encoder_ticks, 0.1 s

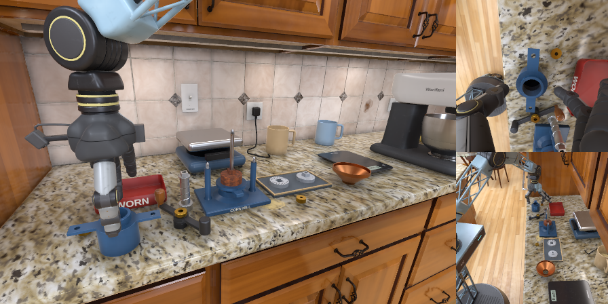R joints -53 46 16 80 -13 56 59, 422 702 1002, 0 1 -100, 98 22 0, 90, tips 0 -58 176, 30 125 157, 0 55 178, -30 125 157. Torso joints 544. Camera 24 552 1234, 94 -15 -31, -16 -99 2
1446,2572,2228,2954,1895,2682,2720,90,0,-58,176,30,125,157,0,55,178,-30,125,157,544

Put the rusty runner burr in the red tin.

1447,2565,2229,2950,1897,2695,2718,90,0,-58,175,30,125,157,0,56,178,-30,124,157,544
